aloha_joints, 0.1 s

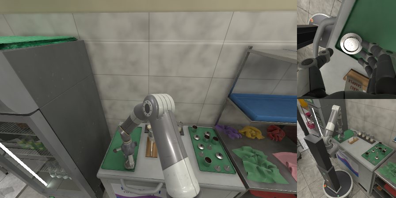R joints -3 45 22 106 -32 51 14, 502 178 68, -19 -3 -98, 97 15 -19, 80, tips 0 -53 176, 30 51 179, 0 51 178, -30 51 178. Torso joints 871. Base. Camera 28 138 902, 83 -17 -53, -20 -98 0
[-0.056, 0.781, 0.379, 1.858, -0.565, 0.884, 0.239, 0.52, 0.000, -0.053, 0.176, 0.030, 0.051, 0.179, 0.000, 0.051, 0.178, -0.030, 0.051, 0.178, 0.871, 0.000, 0.000, 0.000]

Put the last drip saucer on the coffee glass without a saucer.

[-0.055, 0.785, 0.378, 1.857, -0.564, 0.880, 0.240, 0.53, 0.000, -0.054, 0.176, 0.030, 0.051, 0.179, 0.000, 0.050, 0.178, -0.030, 0.051, 0.179, 0.871, 0.000, 0.000, 0.000]
